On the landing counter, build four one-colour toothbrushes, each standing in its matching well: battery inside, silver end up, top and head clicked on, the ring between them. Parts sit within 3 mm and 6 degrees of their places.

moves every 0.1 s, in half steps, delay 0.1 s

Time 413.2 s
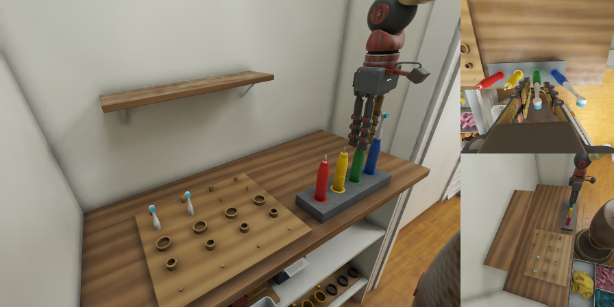C529 R581567382501600501587498550032e621438306

R502438499
R500412500
R500410500
R493418499
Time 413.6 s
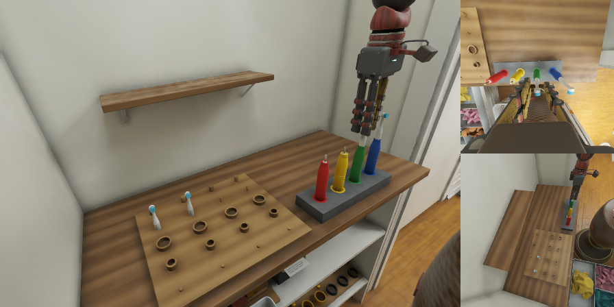C529 R581552382501600502587498550032e625436299

R481430498
R466446494
R451460491
R438478488
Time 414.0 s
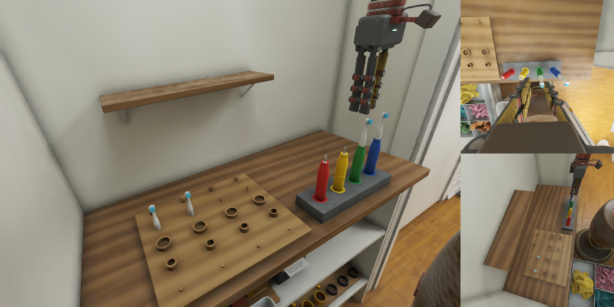C529 R575541381501600501587498550032e626435297

R429494486
R414512484
R403524483
R395534480
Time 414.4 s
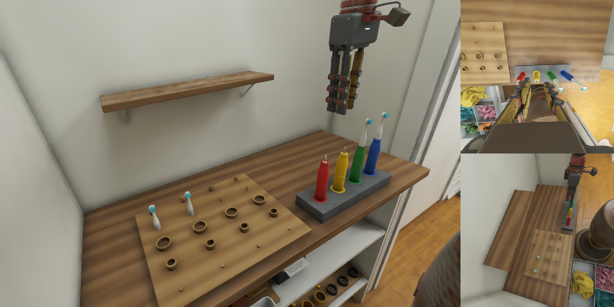C529 R557542378502600501587498550032e620436303

R390536480
R389538479
R389538479
R390540480
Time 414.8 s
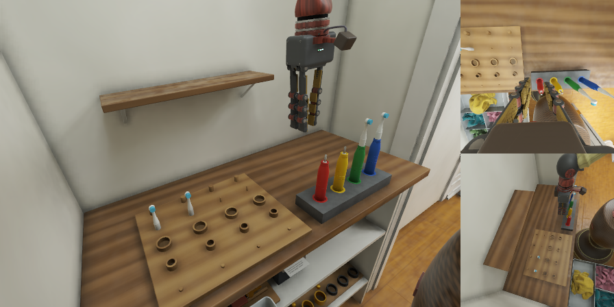C529 R534550374502600501587497550032e607439312

R390538480498502505500
R390540480
R390538480
R390540480
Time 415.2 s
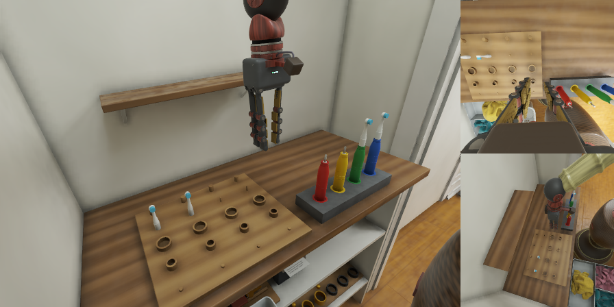C529 R508560370501600500587499549032e590445318

R391538482
R391540482
R388538481
R388538481
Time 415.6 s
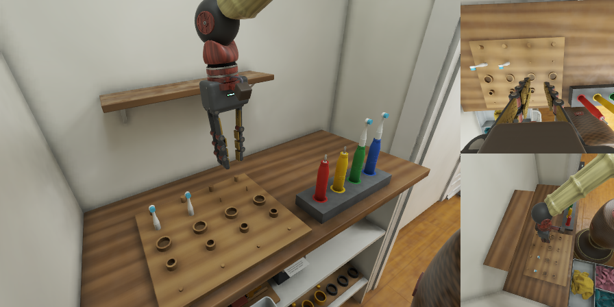C529 R488567366501600500587499549032e573454323

R391536482
R405536484
R422534487
R450532493
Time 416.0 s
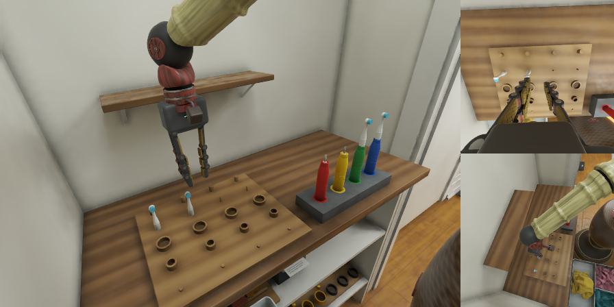C529 R468575363501600500587499549032e557465325

R476528496
R493514499
R500502500
R503496501
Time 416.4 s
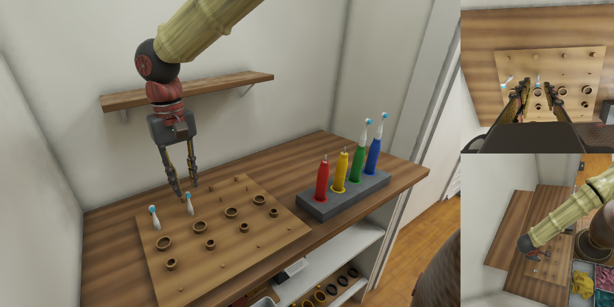C529 R464579362500600500587500549032e554468325

hold
hold
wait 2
R504494500
hold
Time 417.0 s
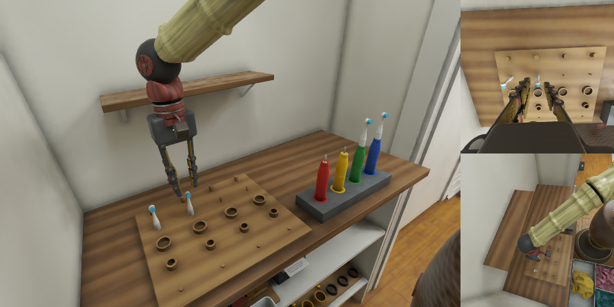C529 R465579363500600500587500549032e554468325

hold
hold
R504526500
R504556500
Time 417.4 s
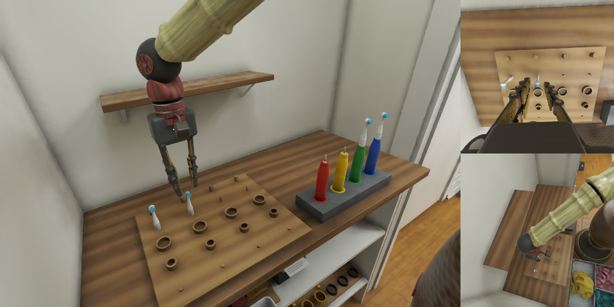C529 R465582363500600500587500549032e554468325

R505582497
R502582499
R504566498
R504544500
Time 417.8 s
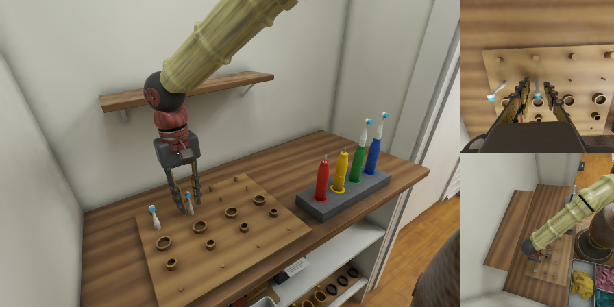C529 R465597363501600500587499549032e549475327

R504516500
hold
hold
R502496499500500500469
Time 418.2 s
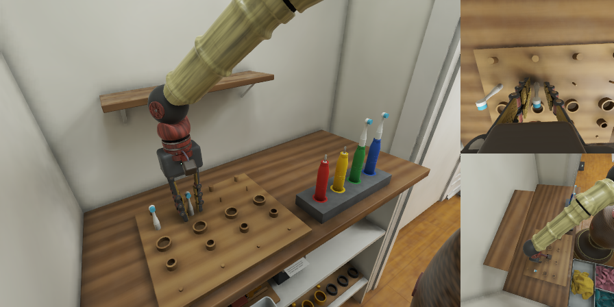C529 R465599363500600500587500549032e549476327

R502498499
hold
hold
hold
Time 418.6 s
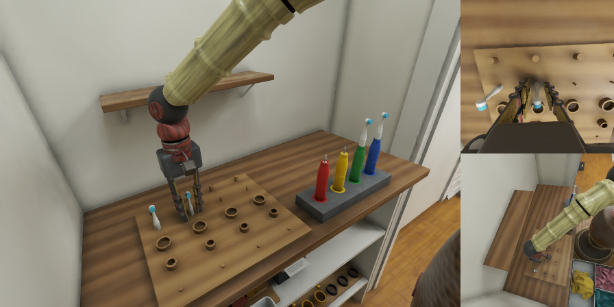C529 R465600363500600500587500549029e549476327

hold
hold
hold
hold
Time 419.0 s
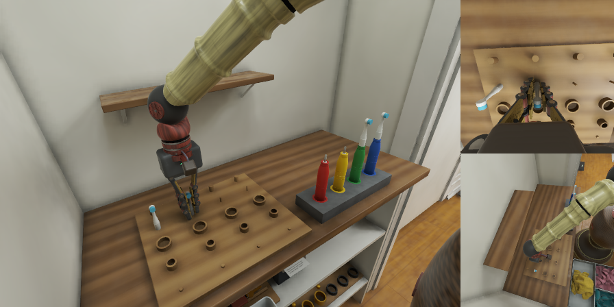C529 R465600363500600500587500549012e549476327

hold
hold
hold
hold
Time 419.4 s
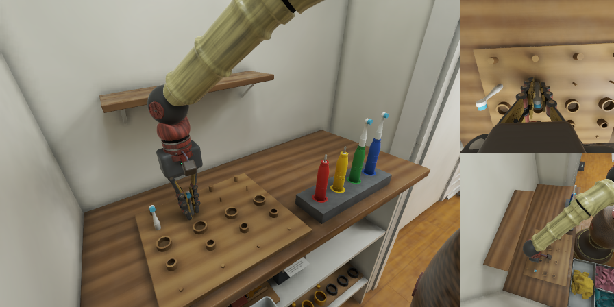C529 R465600363500600500587500549012e549476327

hold
R502476499
R507456501
R528442502
R554446505
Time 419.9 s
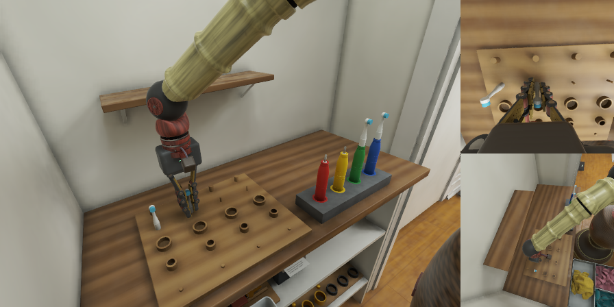C529 R465595363500600500587500549012e552472327

R582448509
R601450511
R613452512
R613452512
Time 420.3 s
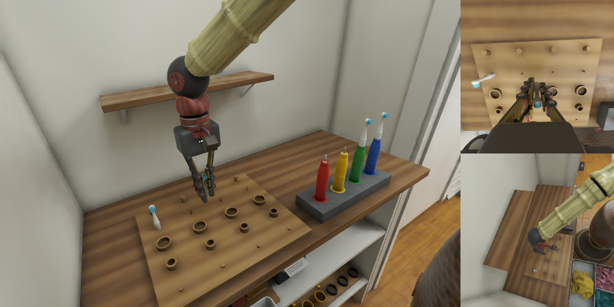C529 R482585364499600500587501549012e567460325

R613452512499500498500
R613452512
R613452513
R615452513
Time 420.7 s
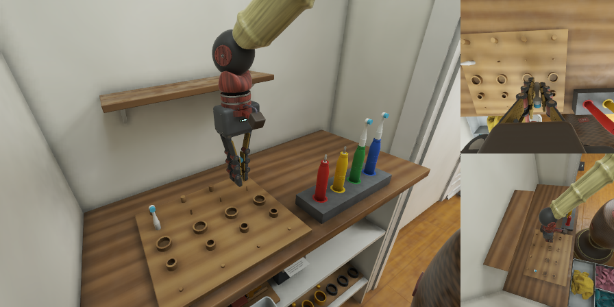C529 R504576367499600500587501549012e584449321

R613452512
R613452512499498498500
R613452512
R613452513
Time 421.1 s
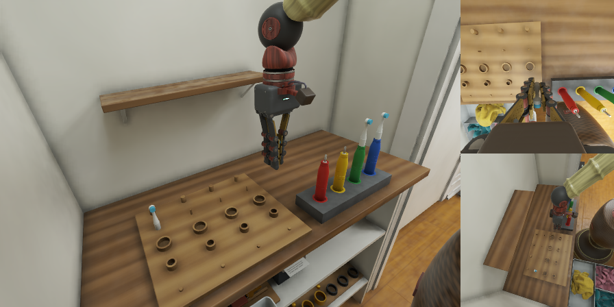C529 R527567369498600500587502550012e602442315

R613452513
R613452513
R608456512
R604464512
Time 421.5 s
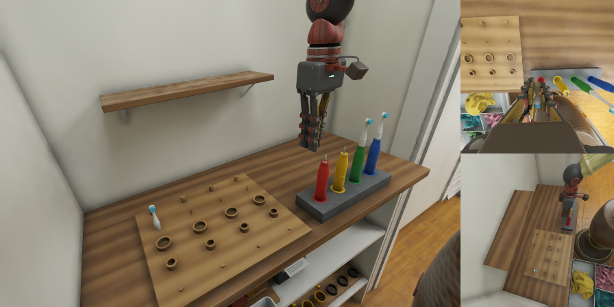C529 R552557372498600500587502550012e617438306

R588482511
R569500509
R540518505
R520524504
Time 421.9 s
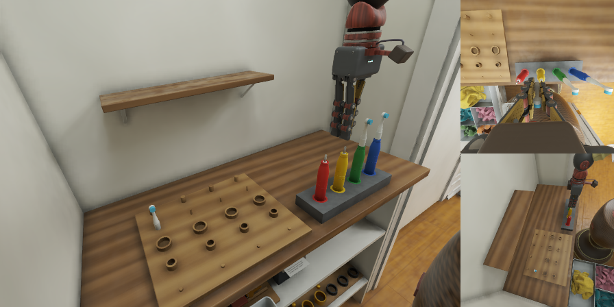C529 R565556373499600500587501550012e622437301

R507518501
hold
hold
hold
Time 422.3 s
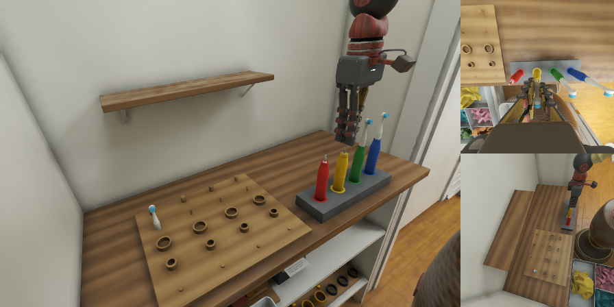C529 R566559374500600500587500550012e622437302

hold
R502500499501500497500
R502502499
R502508499
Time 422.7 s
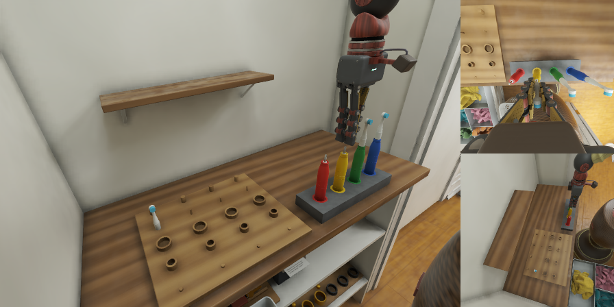C529 R566560373501600500587499550012e621437302

R502510499
R502512499
R502510499
R502506499
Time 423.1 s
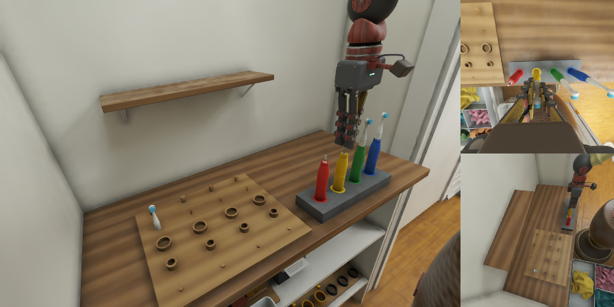C529 R566562373501600500587499550012e620438304

hold
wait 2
R504500500
R504504500
R504514498
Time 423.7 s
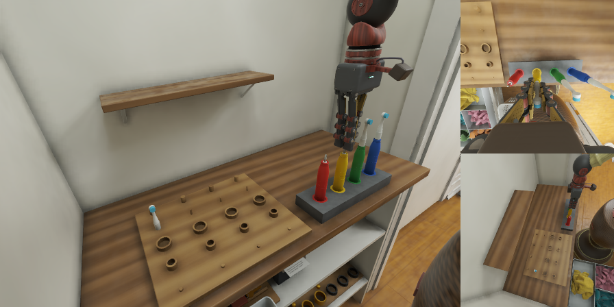C529 R566563374501600500587499550012e620438304

R504520498
R504524498
R502520499
R504520498
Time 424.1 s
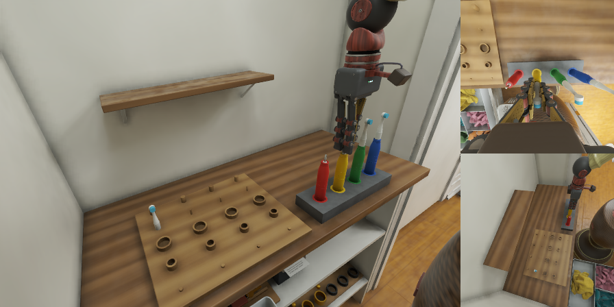C529 R566565374501600501587499550012e619438305

hold
R505512497
R505508497
R505498497
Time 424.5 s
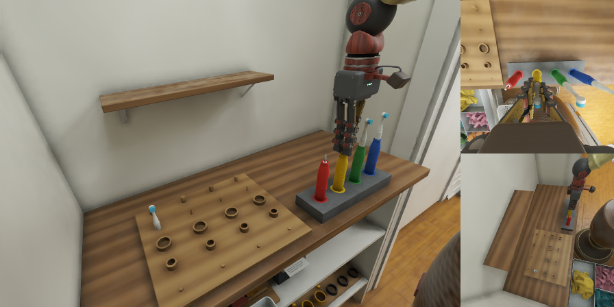C529 R566566374501600501587499550011e619438305

R504488498
R504478498
R504474498
hold
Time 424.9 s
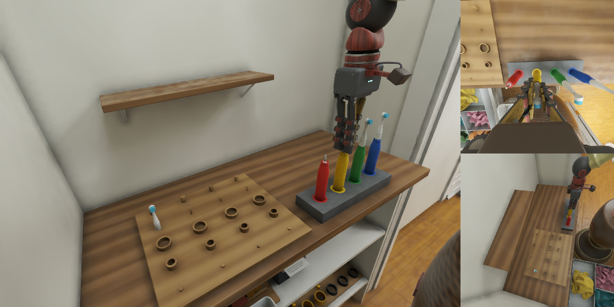C529 R566563373501600500587499550011e620438304

hold
hold
hold
hold
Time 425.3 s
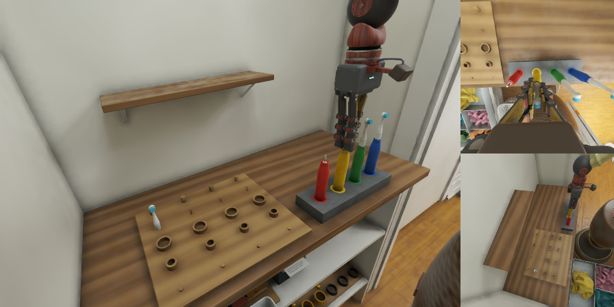C529 R566563373501600500587499550011e620438304

R502504499
R502512499
R502514499
R503510501
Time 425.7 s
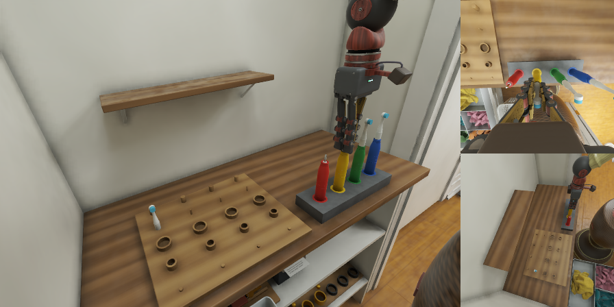C529 R566566373501600500587499550011e619438305

R504504500
hold
R504498498
hold
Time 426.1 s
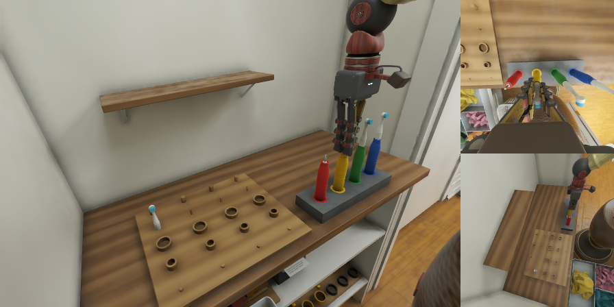C529 R566566373501600500587499550011e619438305

hold
R502498499500500500519
hold
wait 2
Re492496511
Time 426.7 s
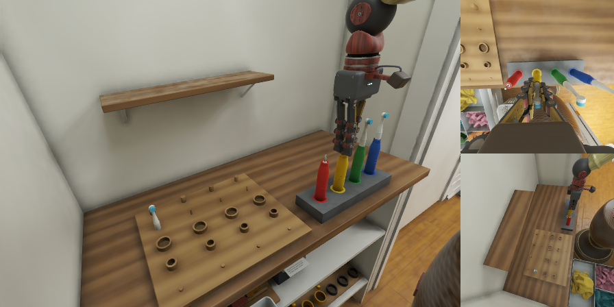C529 R566566373501600501587499550016e619438305

hold
R503498501
hold
hold
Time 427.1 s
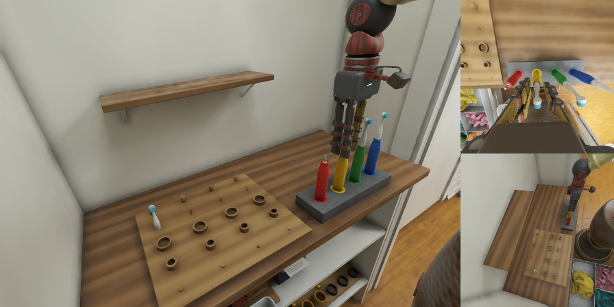C529 R566566373501600500587499550031e619438305

hold
R502468499
R502438499
R503410501
R502406499
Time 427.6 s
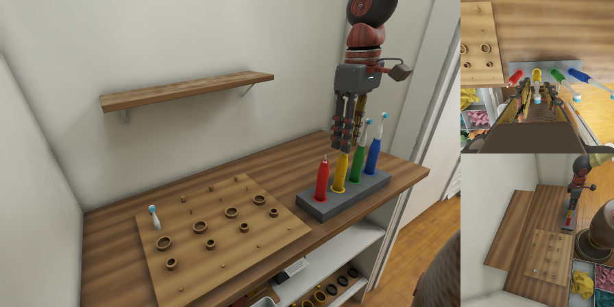C529 R566559373501600501587499550031e622436301

R494412501
R486428498
R475448494
R463460493
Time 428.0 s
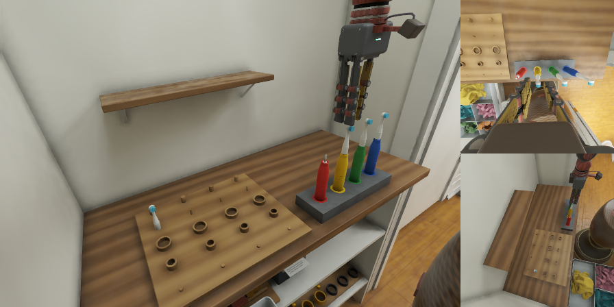C529 R564543373501600501587499550031e625435297

R451474491
R438486488
R426502485
R414512484
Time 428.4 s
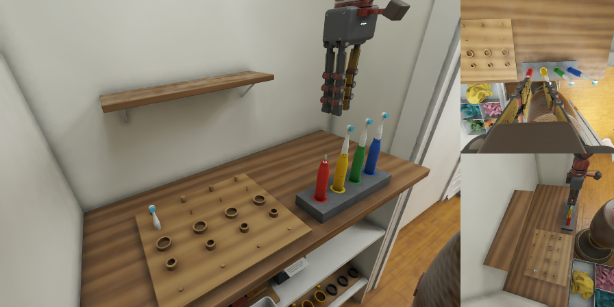C529 R553538371501600501587498550031e620435301

R404524482
R396532479
R394538479
R394538479
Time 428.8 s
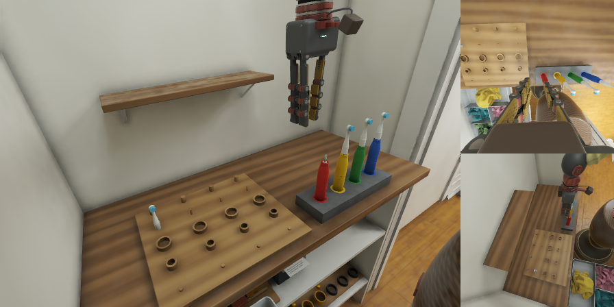C529 R532544367502600501587498550031e607438309

R395538480
R395536480
R395536480
R394538479
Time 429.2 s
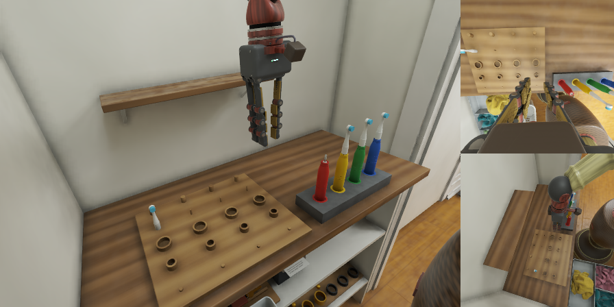C529 R507553363502600500587498550031e591443315

R392538479
R392538479500500504500
R393536481
R393536481
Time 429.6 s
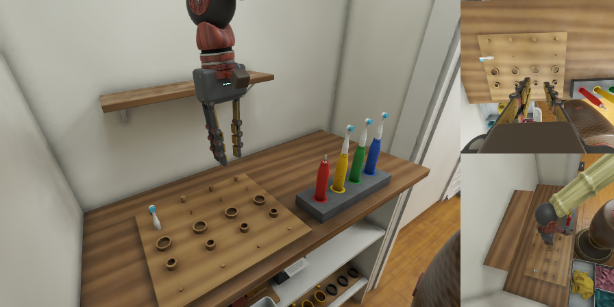C529 R485561359502600500587499550031e573452319

R393538481
R392538479499502503500
R393538481
R396536479
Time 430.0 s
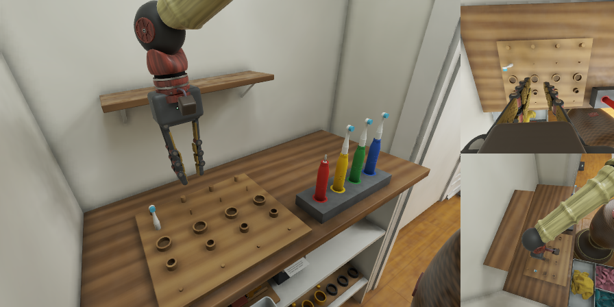C529 R462569355502600500587499549031e555465321

R407536483500500504500
R424532486
R454530492
R478526495
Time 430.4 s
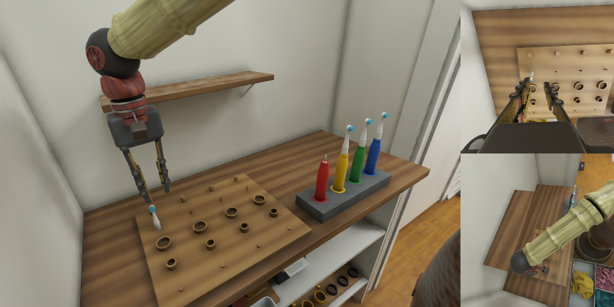C529 R446577352501600500587499549031e543477321

R496514500
hold
hold
hold
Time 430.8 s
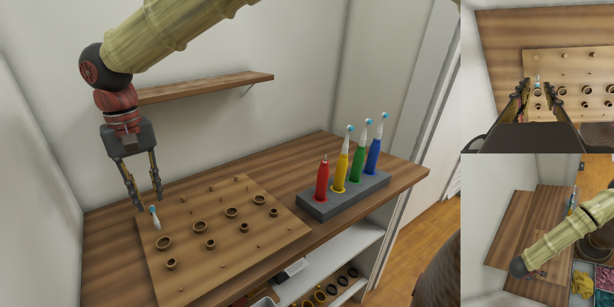C529 R445579352500600500587500549031e542478321

hold
R502526499
R504556500
R506582499
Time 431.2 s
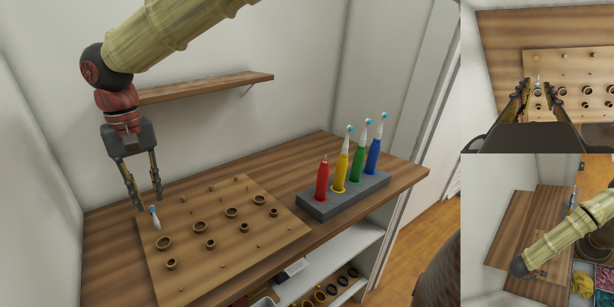C529 R445582352500600500587500549031e541481322

R503580501
R504566498
R504544498
R504518500
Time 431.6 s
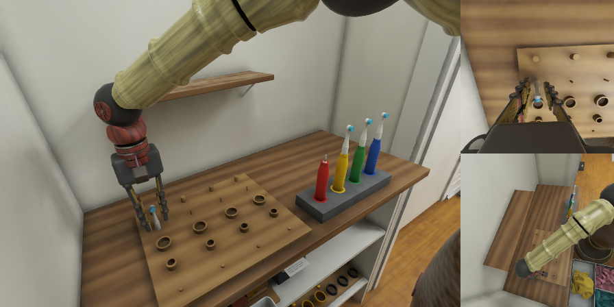C529 R445598352500600500587500549031e538487323

R504502500
hold
R504496498500500500469
hold
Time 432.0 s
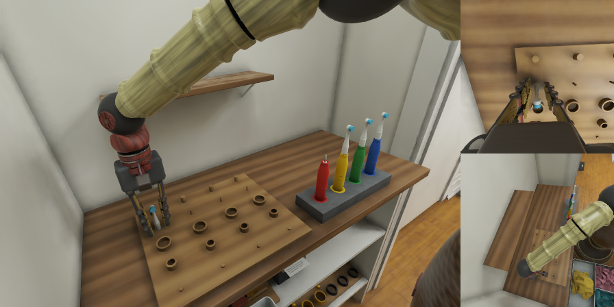C529 R445599352500600500587500549031e538487323

hold
hold
R503496501
hold
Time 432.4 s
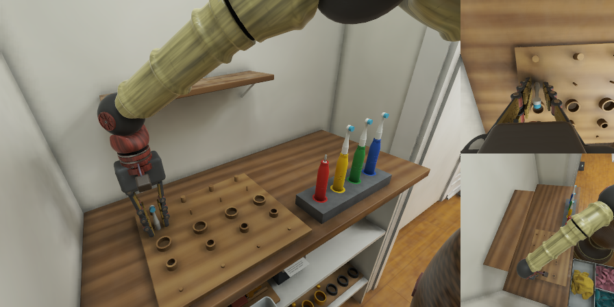C529 R445600352500600500587500549019e537487323

hold
hold
hold
hold
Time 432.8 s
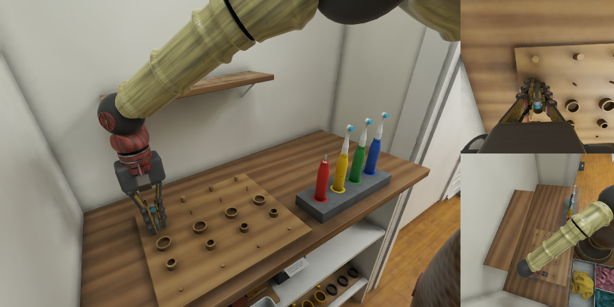C529 R445600352500600500587500549012e537487323

hold
hold
R504476498
R506456499
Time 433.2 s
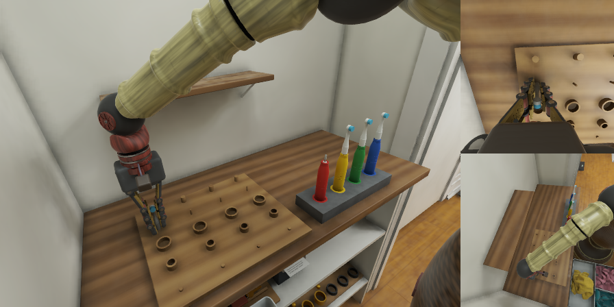C529 R445600352500600500587500549011e538487323

R528442502
R556448506
R586452511
R605456513
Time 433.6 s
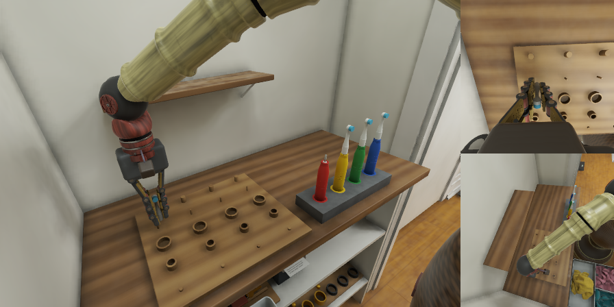C529 R452590352499600500587500549011e546475322

R614458515
R616456514
R615456513
R615458513
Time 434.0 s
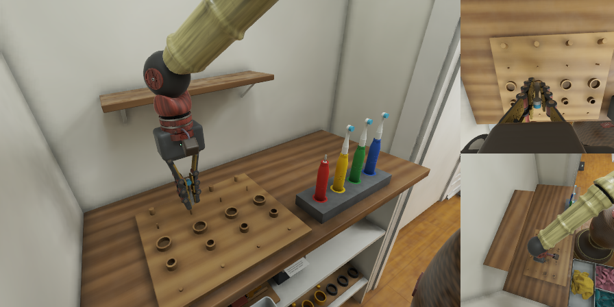C529 R474582355499600500587501549011e564460321

R614458515
R614458515499498498500
R616458514
R616458514
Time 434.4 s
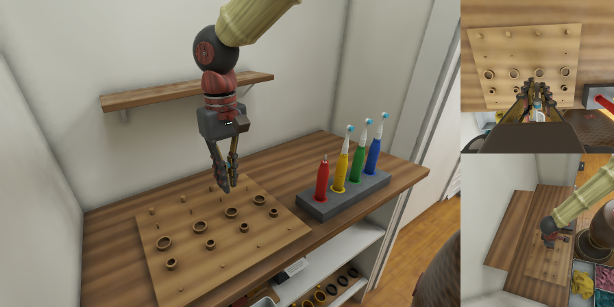C529 R500573358498600500587501550011e581449318

R616456514
R614456515
R614458515
R614458515
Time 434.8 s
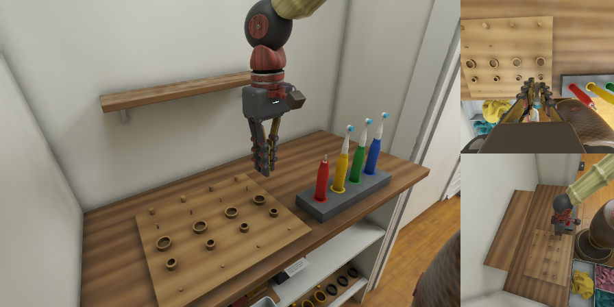C529 R520566361498600500587502550011e599442313

R614460515
R609460513
R595468511
R577478511
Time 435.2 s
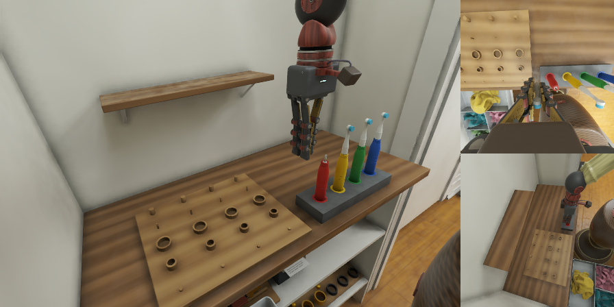C529 R542559364498600500587502550011e615438305

R551496508
R528508506
R512510503
hold
